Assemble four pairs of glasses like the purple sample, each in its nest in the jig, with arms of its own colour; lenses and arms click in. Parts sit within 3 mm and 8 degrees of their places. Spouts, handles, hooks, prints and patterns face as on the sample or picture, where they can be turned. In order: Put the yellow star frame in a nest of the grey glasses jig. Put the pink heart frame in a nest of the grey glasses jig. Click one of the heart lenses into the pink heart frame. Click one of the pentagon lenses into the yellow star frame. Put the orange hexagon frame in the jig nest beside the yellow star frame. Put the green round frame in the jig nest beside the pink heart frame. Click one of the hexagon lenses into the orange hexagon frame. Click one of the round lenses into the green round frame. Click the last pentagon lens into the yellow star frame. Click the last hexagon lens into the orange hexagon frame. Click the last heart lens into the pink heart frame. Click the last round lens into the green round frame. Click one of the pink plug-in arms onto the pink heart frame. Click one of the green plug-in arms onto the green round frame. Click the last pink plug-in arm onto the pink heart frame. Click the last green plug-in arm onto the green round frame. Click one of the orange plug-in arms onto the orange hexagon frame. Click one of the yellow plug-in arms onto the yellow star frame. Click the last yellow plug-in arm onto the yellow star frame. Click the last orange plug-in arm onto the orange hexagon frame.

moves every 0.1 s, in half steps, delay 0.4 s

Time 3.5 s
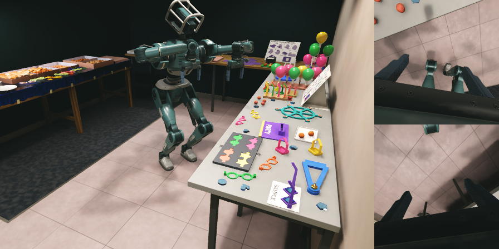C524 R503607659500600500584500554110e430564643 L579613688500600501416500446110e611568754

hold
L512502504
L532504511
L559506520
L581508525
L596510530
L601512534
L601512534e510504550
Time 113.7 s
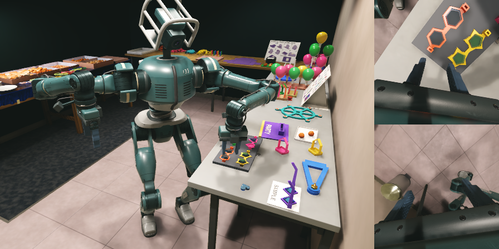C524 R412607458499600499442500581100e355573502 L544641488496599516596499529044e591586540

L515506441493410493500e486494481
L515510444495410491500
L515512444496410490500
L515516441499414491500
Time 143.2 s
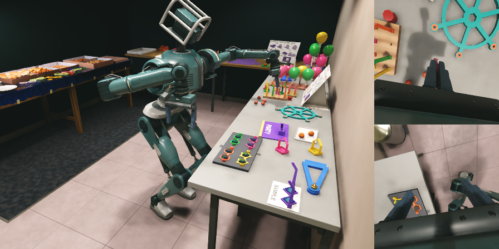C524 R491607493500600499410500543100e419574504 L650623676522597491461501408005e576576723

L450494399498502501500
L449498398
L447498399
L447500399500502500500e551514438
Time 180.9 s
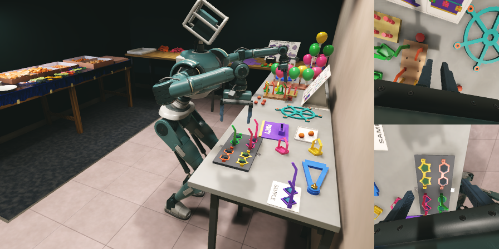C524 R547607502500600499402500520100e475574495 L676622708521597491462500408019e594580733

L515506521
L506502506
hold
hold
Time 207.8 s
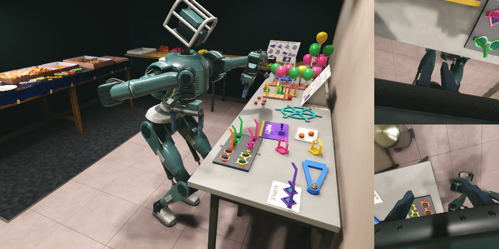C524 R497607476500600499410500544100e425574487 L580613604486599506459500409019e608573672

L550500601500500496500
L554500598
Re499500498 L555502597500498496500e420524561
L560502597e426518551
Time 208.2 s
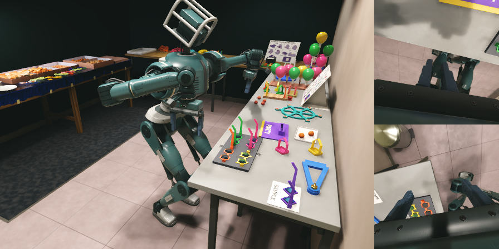C524 R496607476500600499410500544100e425574487 L589613627488599505459500409019e592577697

L563502595498500497500e433500539
Re500502500 L563504595500500496500e436478533
L564506592e443466526
L564508592500498496500e452458518
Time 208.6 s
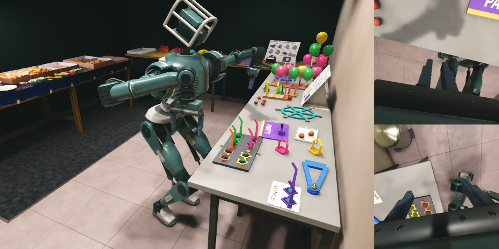C524 R497607476500600499410500544100e425574487 L598613645491599504460500408019e574581710

L565512594500498496500e462460511
L565514594501500494500e480480505
L564516592499500494500
L564520592499498494500
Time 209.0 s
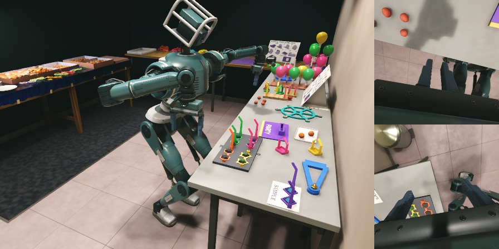C524 R497607476500600499410500544100e425574487 L611614665492600503460499408019e562575716

L564522592500498496500
L563524590500500496500
L563524590
L563524590501500497500
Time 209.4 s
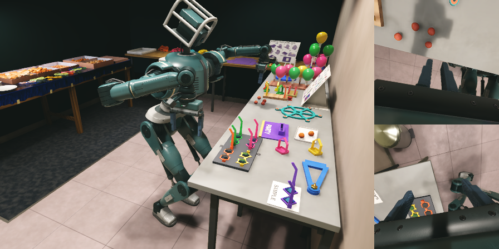C524 R497607476500600499410500544100e425574487 L624617685496600501461499408019e559572717

L562524589501498497500
L559522584
L552520573
L543516558
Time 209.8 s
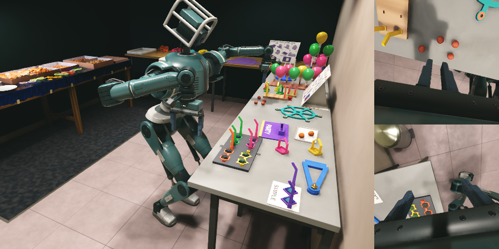C524 R496607476500600499410500544100e425574487 L636622705498600501461500408019e564573715

L532512544
L520508525
hold
hold
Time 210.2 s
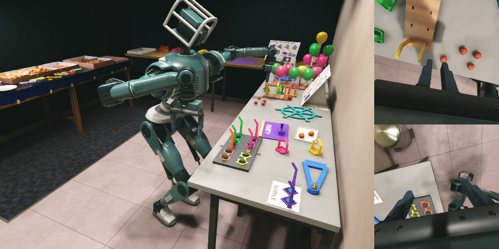C524 R497607476500600499410500544100e425574487 L648626723498600500462500407019e575574710

hold
L498518501
L497538502
L497550502499502498500
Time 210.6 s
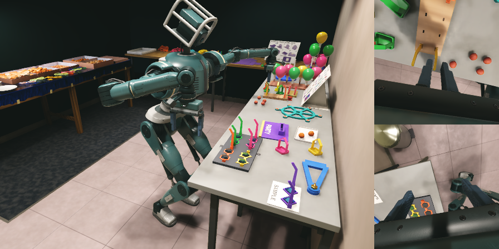C524 R497607476500600499410500544100e425574487 L650627727499600501462500407019e578575708

L498554501
L500546500
L502534499
L500520500
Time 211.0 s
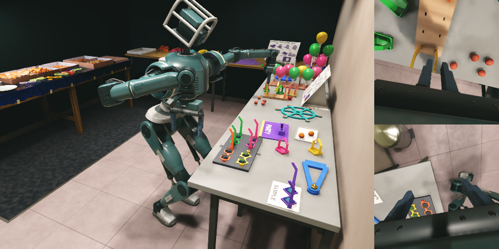C524 R497607476500600499410500544100e425574487 L650632727499600501462500407019e577575709

L500510500
hold
hold
L500500500502500499481
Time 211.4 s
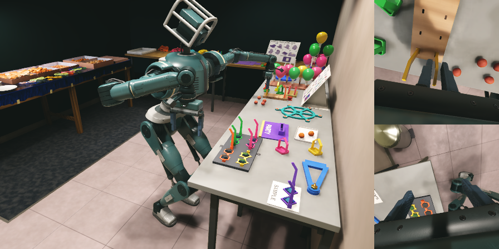C524 R497607476500600499410500544100e425574487 L650641727499600501461500408019e578576708

hold
hold
hold
hold
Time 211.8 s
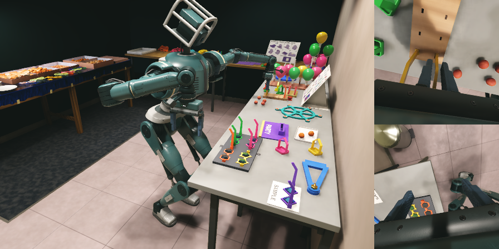C524 R497607476500600499410500544100e425574487 L650642727499600501461500408018e578576708

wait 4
L502500499
hold
hold
L500478500
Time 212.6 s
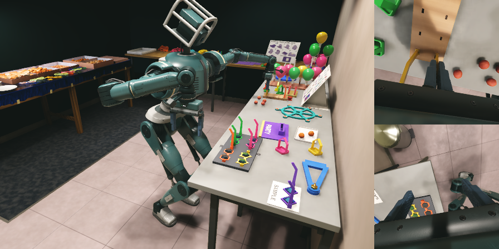C524 R497607476500600499410500544100e425574487 L650642727500600501461501408005e577576708

L500454496
L494434475e486500511
L488430451
L482442424
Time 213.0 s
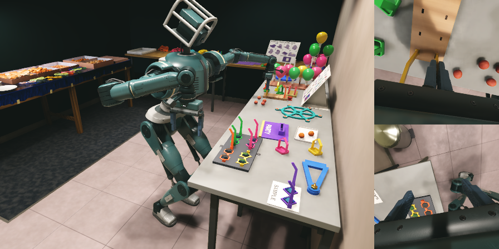C524 R497607476500600499410500544100e425574487 L650640727499600501461501408005e578576708

L475462407
L474478396
L472488393
L472494390
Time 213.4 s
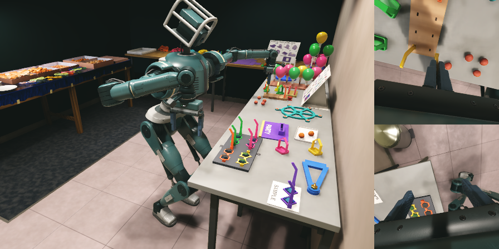C524 R497607476500600499410500544100e425574487 L648627717500600502461502408005e573575711

L473496392
L473496392
L472494393498502501500
L470492391
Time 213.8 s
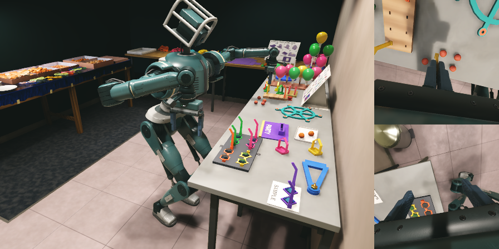C524 R497607476500600499410500544100e425574487 L643623695500600502461502408005e570574713

L472494390
L473496392
L474496394498502501500
L473496392
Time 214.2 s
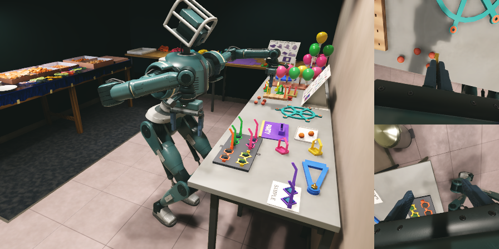C524 R497607476500600499410500544100e425574487 L637622672500600502461502408005e573574711

L473498392
L473498395
L472498393
L470500394500502500500
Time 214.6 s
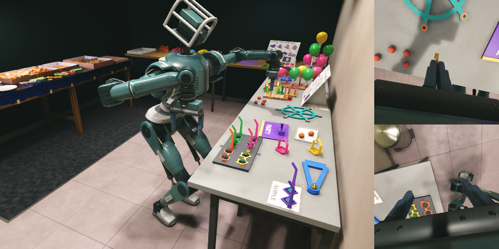C524 R497607476500600499410500544100e425574487 L631621645500600501460501408005e584576704

L469500392e559512428
L466500396e553506425
L464500395
L460500398498502501500
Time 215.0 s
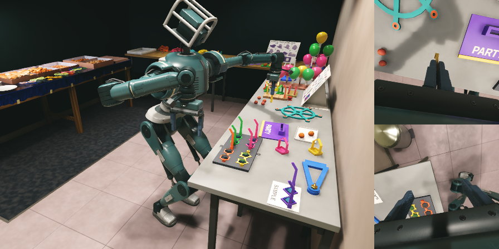C524 R497607476500600499410500544100e425574487 L626621625500600501459501409005e597581692

L456500398
L453500402
L451500401
L452500403
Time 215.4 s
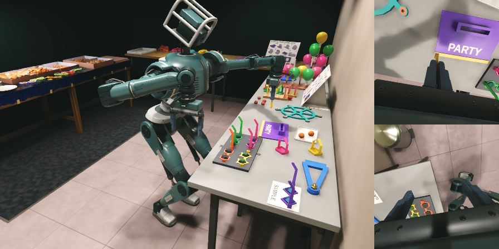C524 R497607476500600499410500544100e425574487 L618621602500600501459501409005e608583674

L450500404e512486406
L449500402500502500500e506472403
L449498402e498478398
L449500402
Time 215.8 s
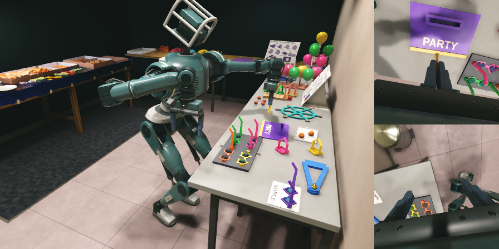C524 R497607476500600499410500544100e425574487 L608621581500600501458501409005e614584653

L449500402497502499500
L448500400
L449500402
L451500401
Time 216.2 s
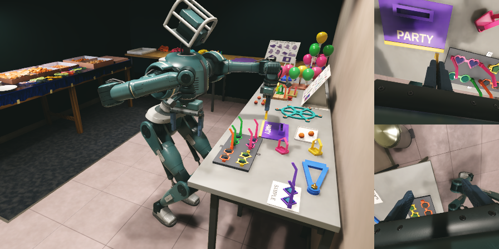C524 R497607476500600499410500544100e425574487 L598621560500600502458502409005e614580631

L452500403
L450500404e445488412
L450502404e438482414
L450506404
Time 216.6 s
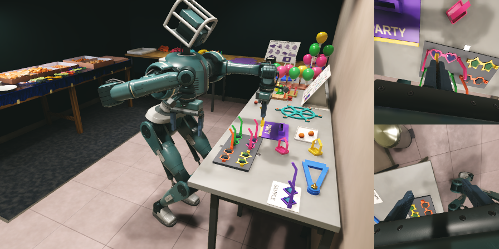C524 R497607476500600499410500544100e425574487 L587621539500600501457501410005e607580609

L454516413
L463536459
L473554505
L482552528498502501500
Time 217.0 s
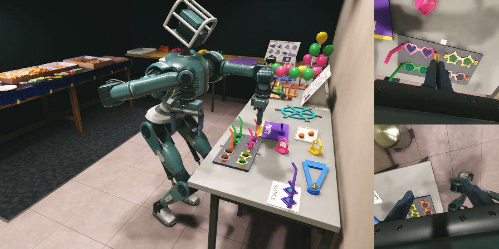C524 R497607476500600499410500544100e425574487 L575622515500600501457501410005e594577590

L487540525
L492522514
hold
hold
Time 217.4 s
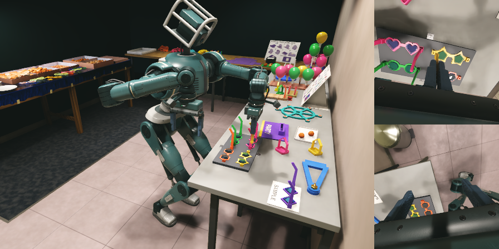C524 R497607476500600499410500544100e425574487 L570632515501600500456500410005e591582587

hold
L500510500
L500522500500498500500
L502526499
L502522499
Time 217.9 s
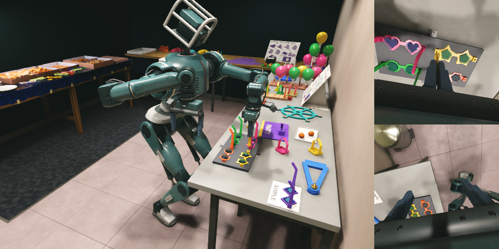C524 R497607476500600499410500544100e425574487 L569634517500600500456501410005e592584588

L500518500
L500514500
L500514500
L501516502
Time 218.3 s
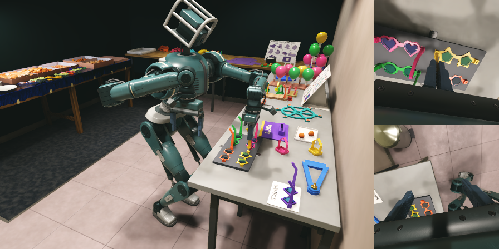C524 R497607476500600499410500544100e425574487 L569638516500600500457501410005e592587588

L501518502
L501520502
L500522500
hold
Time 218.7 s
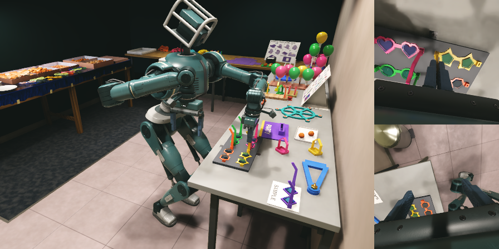C524 R496607476500600499410500544100e425574487 L569641517500600500457500410005e592588588

hold
L501512502
L501502502
hold
L500500500502500499514
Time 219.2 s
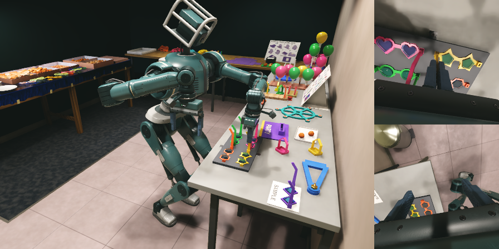C524 R496607476500600499410500544100e425574487 L569641517500600500457500410005e591589588

Le498490497
L500500500
hold
L500496500
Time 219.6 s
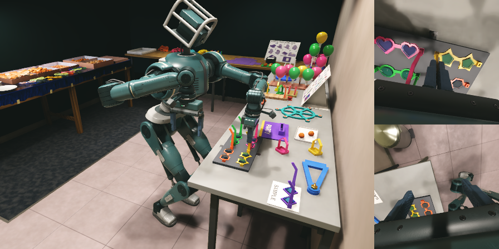C524 R496607476500600499410500544100e425574487 L569641517500600501457501410009e591589588

L500478500
L500452500
L501424506
L504408518
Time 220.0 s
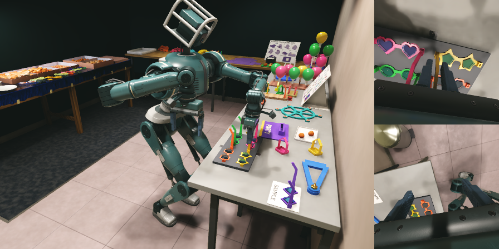C524 R497607476500600499410500544100e425574487 L569641517501600501457501410019e592587588

L511408540
L520420563499500498500e543456551
L526444585e555452574
L528470598499498498500e557468585
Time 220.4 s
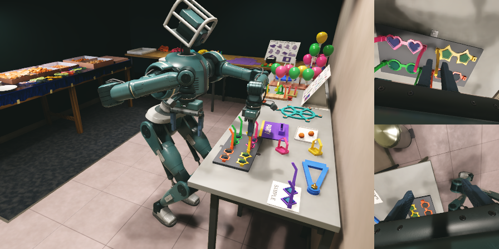C524 R496607476500600499410500544100e425574487 L570624519501600501457501410019e593581589

L529488604e555492593
L531496608501500497500
L532502609501500497500
L532502609501498497500
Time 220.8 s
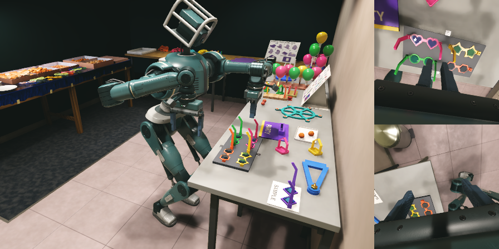C524 R497607476500600499410500544100e425574487 L575614538502600499458500409019e603572603

L531502608501498497500
L531502608501500497500
L532504609499500498500
L531502608499498498500
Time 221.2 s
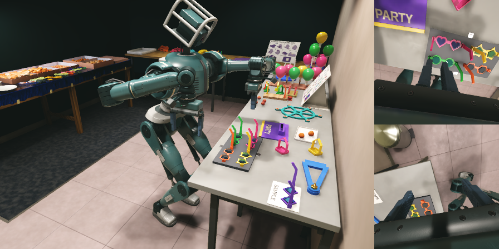C524 R497607476500600499410500544100e425574487 L581613561505600498458500409019e612573624

L531502608501498497500e491502626
L531502608501500497500
L531502608500500496500
L531500608
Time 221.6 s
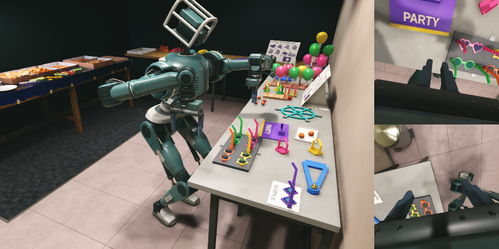C524 R497607476500600499410500544100e425574487 L587613581506600497459500409019e614575649

L531500608501498497500
L533500607499498498500
L536500605498500497500
L539500605500500496500
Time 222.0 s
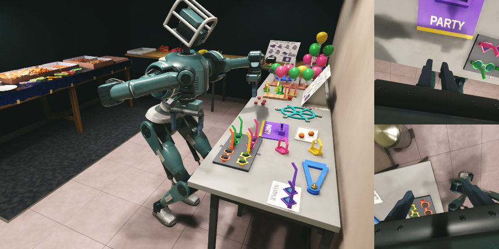C524 R497607476500600499410500544100e425574487 L594613607509600496459500409019e606576677

L541500604
L544500602501498497500
L547500603500498496500e402504558
L549500602e414508544
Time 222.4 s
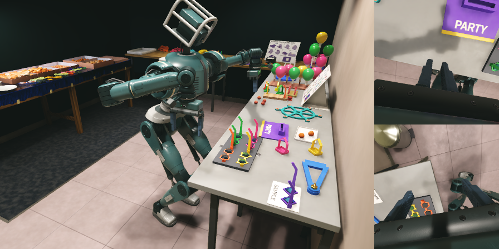C524 R497607476500600499410500544100e425574487 L601613627511599495459500409019e586578702

L552500600500500496500e428512532
L553502597500500496500
L553504597500498496500
L554506598500498496500
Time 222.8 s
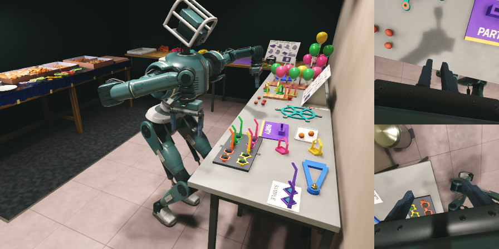C524 R496607476500600499410500544100e425574487 L610613649513599494460500408019e566578715

L554508598e473504510
L553512597500500496500e482510502
L553514597500500496500
L553516597500500496500
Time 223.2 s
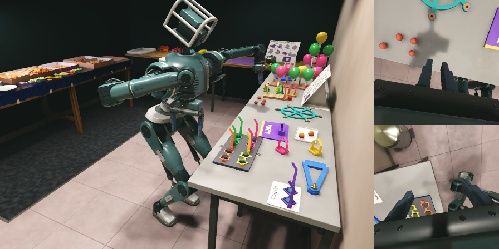C524 R497607476500600499410500544100e425574487 L621614670516598493461500408019e554579718

L554520596500498496500
L554522596500498496500
L553520594500500496500e525506491
L553520594
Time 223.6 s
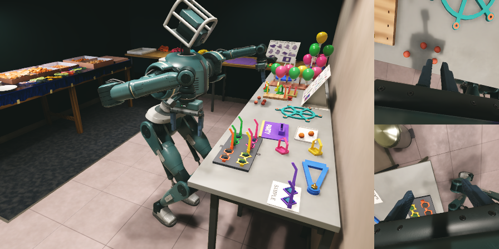C524 R497607476500600499410500544100e425574487 L632616692518598492461500408019e552580719

L553522594501500497500
L552522592501498497500
L550518584
L545516573
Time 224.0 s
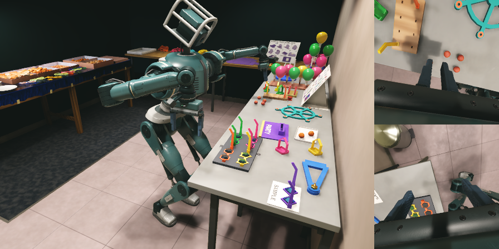C524 R497607476500600499410500544100e425574487 L644622715521597492462500408019e557581717

L537512560
L530510545
L518506522
L508502505
